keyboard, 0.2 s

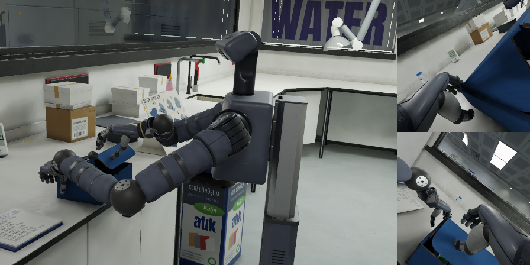R -296 445 1503, -54 84 3, -84 -54 5, 41, tips 15 18 125, 21 74 125, 4 74 126, -12 75 122, -27 77 109. L -455 569 1472, -11 92 37, 59 36 -72, 52, tips 15 -13 125, 21 -80 126, 4 -80 125, -12 -80 122, -27 -83 109. Base. Camera 622, 1 23 97, 100 -6 0

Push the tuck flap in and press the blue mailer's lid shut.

R> x1 thumb 0 1 -1 L> d5 f3 w1 x1
